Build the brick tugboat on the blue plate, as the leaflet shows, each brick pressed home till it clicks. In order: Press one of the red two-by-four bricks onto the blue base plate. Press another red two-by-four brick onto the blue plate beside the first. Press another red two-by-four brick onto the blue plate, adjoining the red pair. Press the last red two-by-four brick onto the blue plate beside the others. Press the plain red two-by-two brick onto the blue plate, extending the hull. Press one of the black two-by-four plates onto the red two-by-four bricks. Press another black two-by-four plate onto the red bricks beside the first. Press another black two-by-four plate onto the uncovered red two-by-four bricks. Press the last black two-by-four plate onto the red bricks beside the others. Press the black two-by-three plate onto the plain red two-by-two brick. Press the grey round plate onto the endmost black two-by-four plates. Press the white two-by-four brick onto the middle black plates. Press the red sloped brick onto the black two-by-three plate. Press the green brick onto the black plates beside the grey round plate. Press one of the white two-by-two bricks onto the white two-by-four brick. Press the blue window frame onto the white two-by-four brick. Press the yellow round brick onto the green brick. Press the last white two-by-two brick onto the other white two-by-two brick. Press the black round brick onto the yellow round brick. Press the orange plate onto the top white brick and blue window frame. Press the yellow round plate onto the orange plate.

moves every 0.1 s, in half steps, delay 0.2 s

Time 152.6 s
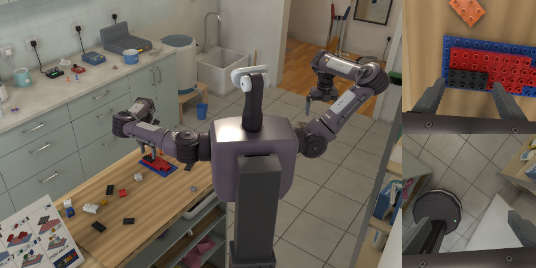C535 R633737632500600500600500506110e649656557 L430802643500600500580500440068e423711572

L562498490500438500500e508496512
L564500490500436500500e507494514
L562502488500434500500e512500517
L562500488500434500500e514496520
L562500488500436500500e512494519
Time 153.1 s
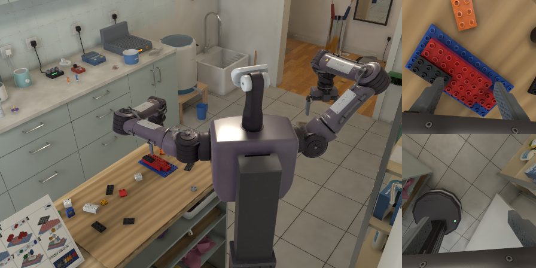C535 R633736632500600500600500506110e649656558 L445801641500600500599500488072e423708574

L562502488500436500500e514502522
L562502490500434500500e517502524
L562502490500434498500e519496525
L560502489500436498500e519496525
L560502489500438500500e520500527
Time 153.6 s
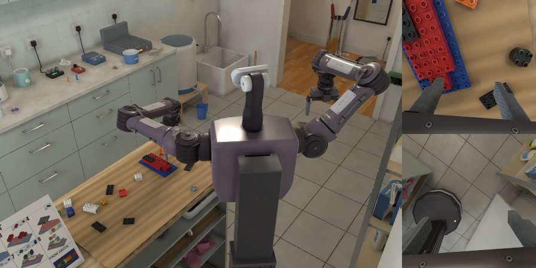C535 R633737632500600500600500506110e649656557 L462801638499600500587501549072e427707578

L556504488500442500500e522494528
L545502490500452500500e519496523
L534500493500462500500
L524500495500474500500
L513500495500484500500
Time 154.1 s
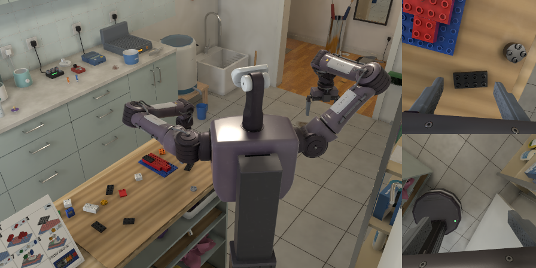C535 R633737632500600500600500506110e649656557 L479802635500600500546500589072e432706584

L507500497500492500500
hold
hold
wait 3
L497498497
hold
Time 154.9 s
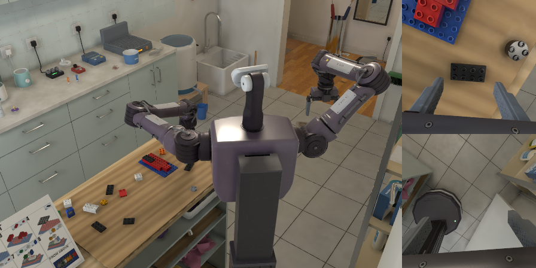C535 R633737632500600500600500506110e649656557 L481803635499600500536500593072e433707586

hold
hold
L498520498
L498538498500498498500
L498542498
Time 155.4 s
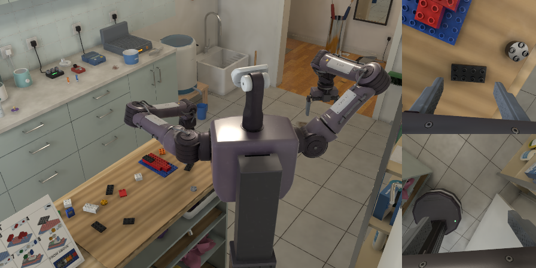C535 R633737632500600500600500506110e649656557 L481803635499600500536500593072e433707586

L498536498
L499524496
L499512496502500500460
L498506498502500500460
L500504498500500500460
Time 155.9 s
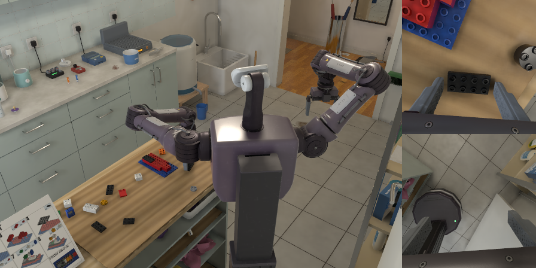C535 R633737632500600500600500506110e649656557 L481812635500600500535500594072e434712587

hold
L498500498500500500460
L498498498500500500460
L498498498500500500490
L500498498500500500490
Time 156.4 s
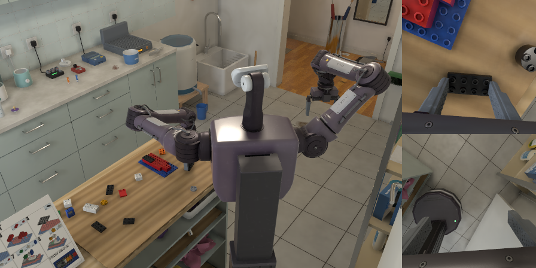C535 R633737632500600500600500506110e649656557 L481813635500600500535500594057e434712587

L500498498500500500490
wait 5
L485486503500490500500
L467472509500476500500
L447470515500462498500
L432472517500450500500e482490479
L421472521500442500500e486488480
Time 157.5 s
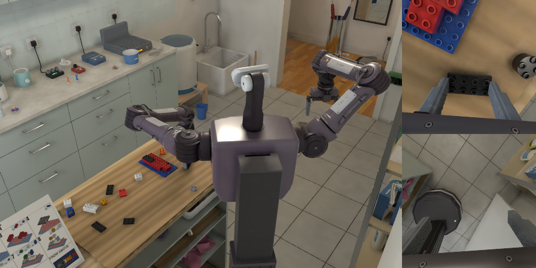C535 R633737632500600500600500506110e649656557 L479811636500600500529500596057e432711585

L417472524500438500500
L416480526500436500500
L418488524500436500500
L421492521500438502500
L428492520500444502500
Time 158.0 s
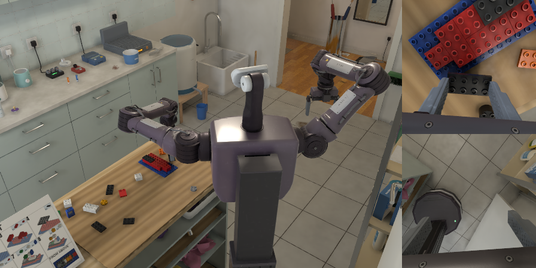C535 R633737632500600500600500506110e649656557 L459804642501600500478500597057e427709579

L439496517500454500500
L452498514502464500500
L465498508502472500500
L478498505500482500500
L487498501500490500500
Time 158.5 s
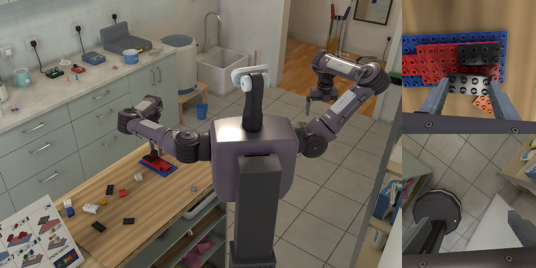C535 R633737632500600500600500506110e649656557 L438802648501600500430500571057e427711579

L494498501500494502500
hold
hold
hold
hold
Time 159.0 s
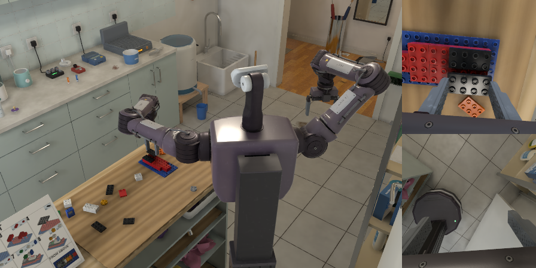C535 R633737632500600500600500506110e649656557 L434802650500600500422500563057e427711579

hold
L503498497
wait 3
L500506498
L503514497
L503516497
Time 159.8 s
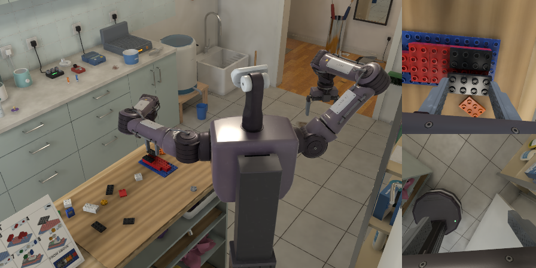C535 R633737632500600500600500506110e649656557 L434802649500600500423500563057e427711579

L500512498
L498506498
L498502498
L499500496
L497500495
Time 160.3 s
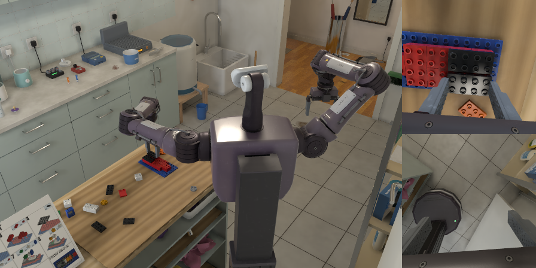C535 R633737632500600500600500506110e649656557 L434806650500600500423500563057e428713580

L499500494
L501500494
L503500495
L503500495
L503500497
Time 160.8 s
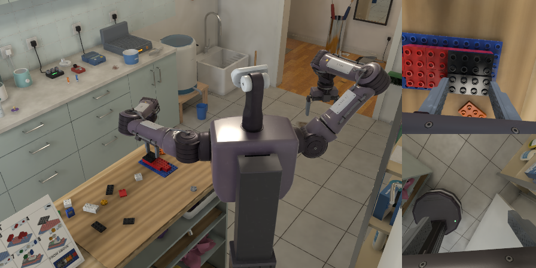C535 R633737632500600500600500506110e649656557 L434806649500600500423500563057e427713579

L504500501
hold
L502500502
L498500500e507492506
Le505494505
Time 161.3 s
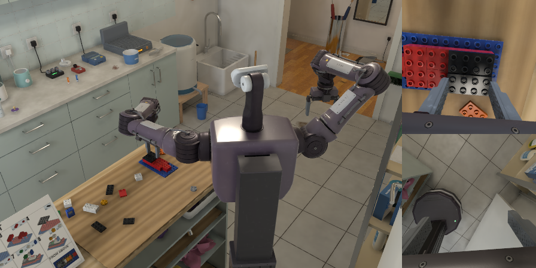C535 R633737632500600500600500506110e649656557 L435806649500600500423500563057e427713580

L498506498
L499514496
L499524496
L499532496
L499528496
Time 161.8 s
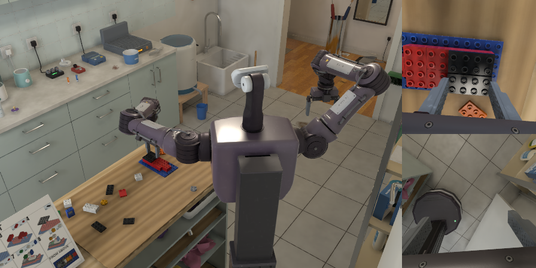C535 R633737632500600500600500506110e649656557 L434806649500600500423500563057e428712580

L499526496500500500500
hold
hold
L499512496500500500510
L501500496500500500511
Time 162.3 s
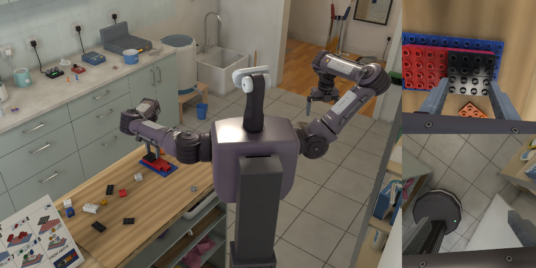C535 R634737631500600500600500506110e649656558 L434807649500600501423500563057e428713580

L500498498
hold
hold
L501494494
L497476493500502500500
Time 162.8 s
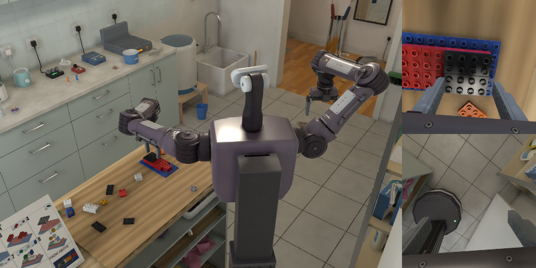C535 R633737632500600500600500506110e649656557 L434807650500600501423500563068e428712580

L494460490500508500472e495478495
L483468476500528500500e488474483
L471484458500546500500
L461494448500558500500
L457498445500562500500
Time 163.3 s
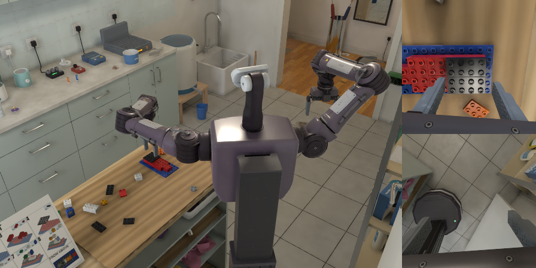C535 R633737632500600500600500506110e649656557 L432801647500600501429500571067e425709576

L459500446500564500500
L459500446500564500500
L459500446500564500500
L459500446500564500500
L460502444500564500500
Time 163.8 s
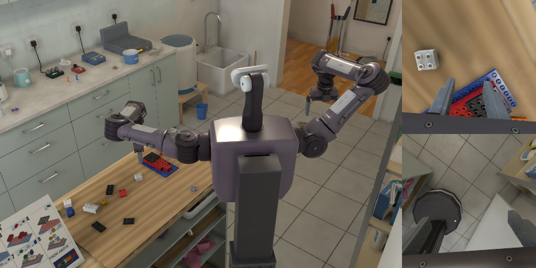C535 R633737632500600500600500506110e649656557 L420801631500600501486500599040e418707562

L459502446500564500500
L457502445502564502500
L460502444502564502500
L460500444500564500500
L459500446500564500500
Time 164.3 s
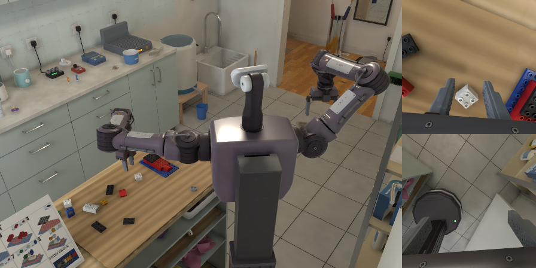C535 R633737632500600500600500506110e649656558 L408802616500600501546499589040e414709547

L459502446500564500500
L459502446500564500500
L461500448500562502500
L464500451500558502500
L471500458500548500500e504510472
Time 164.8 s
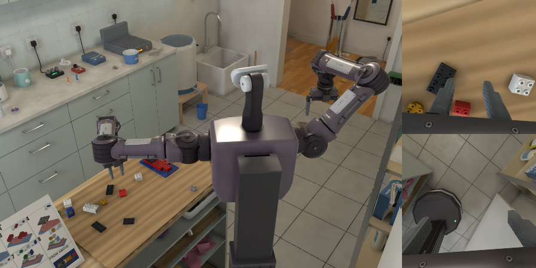C535 R633737632500600500600500506110e649656558 L396803601501600501589499546040e413712534

L477500466500538500500e504510481
L485500478500526500500e503506488
L493498486500516500500
L498498491500508500500
hold
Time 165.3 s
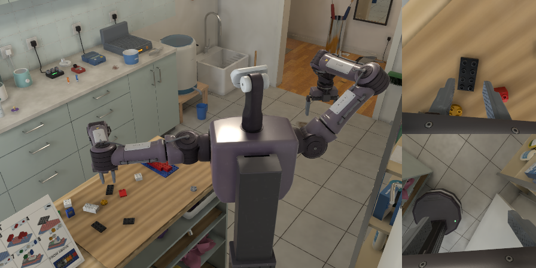C535 R633736632500600500600500506110e649656558 L389803592501600500599499511040e413714526

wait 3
L504498499
L504498501
hold
L502498498
hold
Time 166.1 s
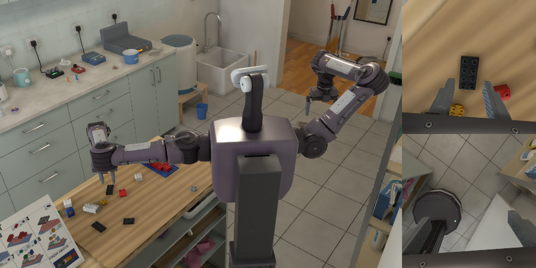C535 R633737632500600500600500506110e649656558 L389803592501600500600499509040e413714526

hold
L502516498500500502500
L500534498500502502500
L500538498
L502532498
L502522498
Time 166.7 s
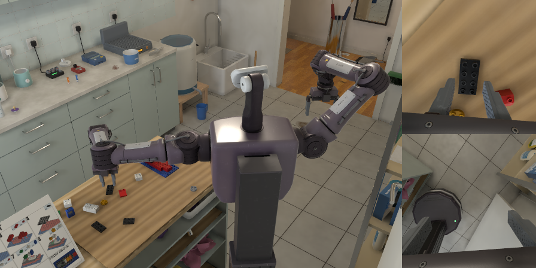C535 R633737632500600500600500506110e649656558 L389808592500600500600500508040e413714527

L501512496500500502460
L500504498
L502500498
hold
hold
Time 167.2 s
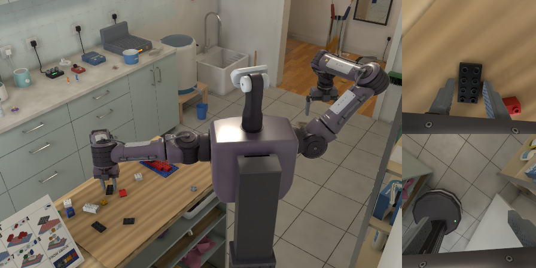C535 R633737632500600500600500506110e649656558 L389813592499600500600501508040e413714529

hold
hold
hold
L508480502500498500500
L517460508500494500500
L537454525502484500500
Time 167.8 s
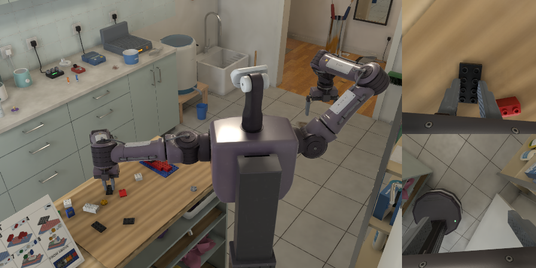C535 R633737632500600500600500506110e649656558 L389813592499600500600501508025e413714529

L558458542502476500500
L574472554500470500500
L583486560498464500500
L586492563500462500500
L586492563500464500500
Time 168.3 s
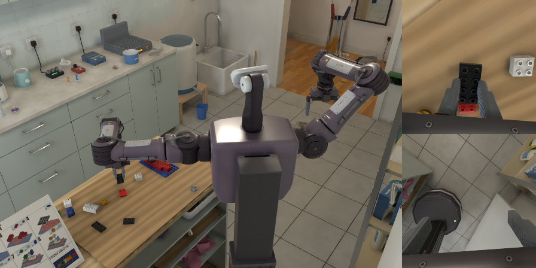C535 R633737632500600500600500506110e649656558 L403803603499600500596501529025e413713532

L587490561500464498500e510480572
L587492561502462498500e514480575
L581492560502464500500e518486576
L574494552500468500500e520490572
L563496545500472500500e521490562
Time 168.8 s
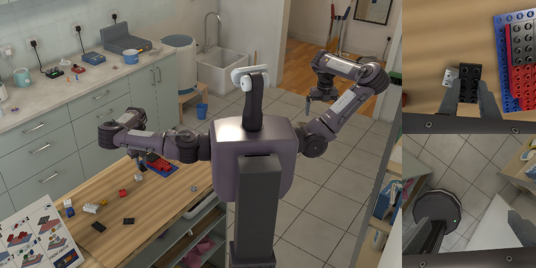C535 R633737632500600500600500506110e649656558 L426802621499600500580500560025e414708550

L551502536500478500500
L535504525500484498500
L524504514502490498500
L513502507502494500500
L507500504
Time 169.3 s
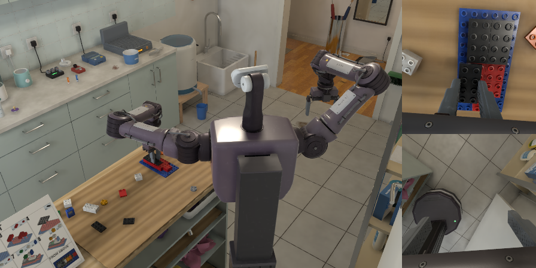C535 R633737632500600500600500506110e649656557 L440802631500600500566500575025e419706565

L504498501500498500500
hold
hold
hold
hold
hold
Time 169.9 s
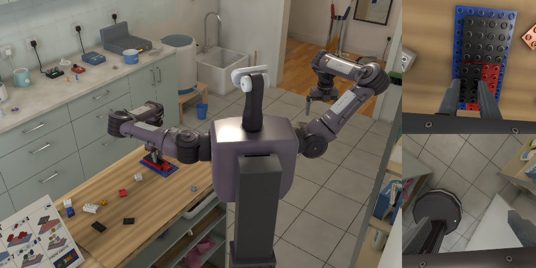C535 R633737632500600500600500506110e649656557 L442802633500600500563500577025e420707567

L498500498
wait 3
L503504497
L507512495500502500500
L505514495
L503512497
L500506500
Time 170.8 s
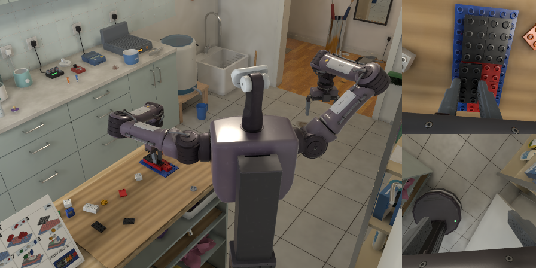C535 R633737632500600500600500506110e649656557 L442803632500600500563500577025e420707567

hold
L500500500
L500500500
L498498500
L496498499
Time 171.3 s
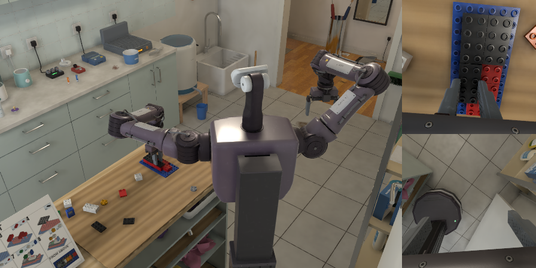C535 R633737632500600500600500506110e649656557 L443806632500600500564500577025e420708568

L497498495
hold
L501500494
L503500495
L505500495
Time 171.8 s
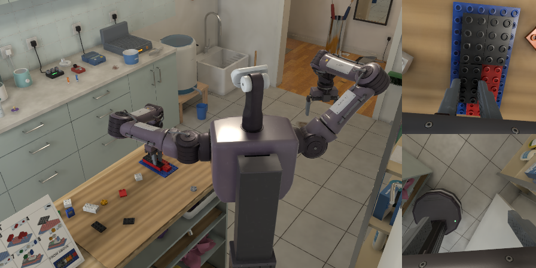C535 R633737632500600500600500506110e649656557 L442806632500600500564500577025e420708567

hold
L502500500
hold
L500506500
L500514500
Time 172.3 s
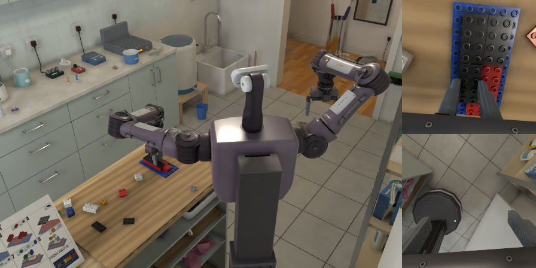C535 R633737632500600500600500506110e649656557 L442806632500600500564500577025e420708568

L498524500
L498532500
L498528500
hold
hold
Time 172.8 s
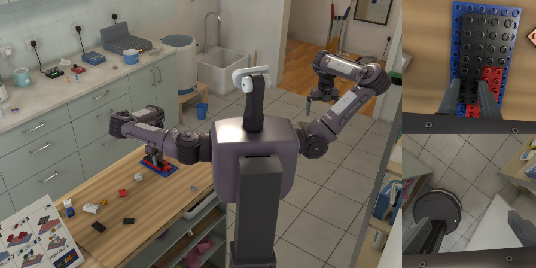C535 R634737631500600500600500506110e649656558 L443807632500600500564500577025e421708569

hold
L498510498500500500510
L501500496500500500511
L501498496
hold
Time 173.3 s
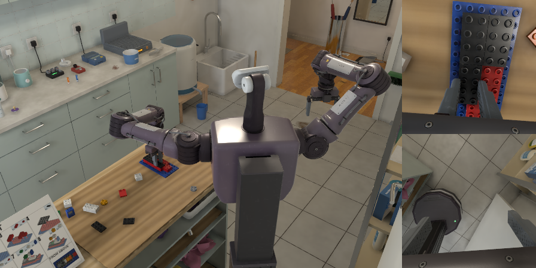C535 R634737631500600500600500506110e649656558 L443807632499600500564500577025e421709569

L501498496
L501492496
L499474494
L493460486500500498504
L477470456
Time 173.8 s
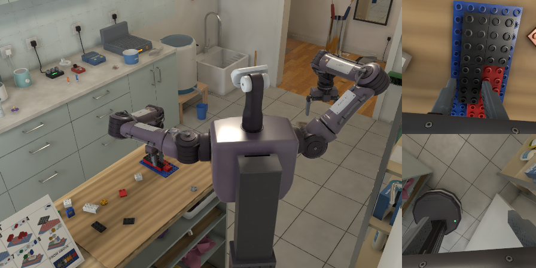C535 R633737632500600500600500506110e649656557 L443807632499600500564500577036e420708568

L460486425
L448494404500498500500
L444498397
L444502397
L446502397
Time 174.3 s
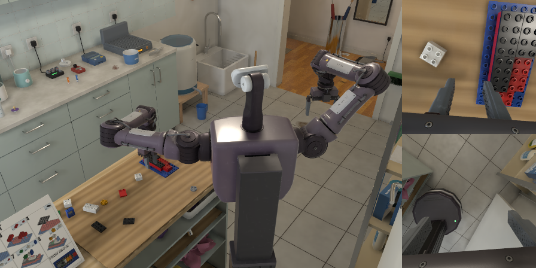C535 R633737632500600500600500506110e649656557 L434800618500600500563500577040e414709550

L448502398498498500500
L448502398
L446502397e520494404
L446502395500498502500e525468409
Re501498504 L446500395e530446423
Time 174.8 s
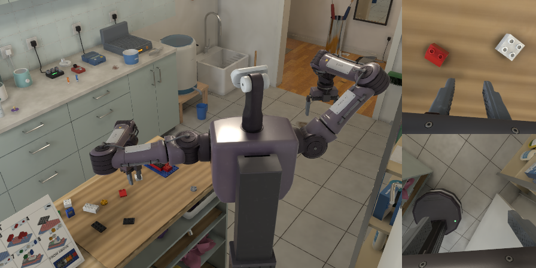C535 R633737632500600500600500506110e649656558 L419801589501600500563500578040e414715518

L445500399e532444433
L443500399
L445500399500498500500
L449502400
L452502407
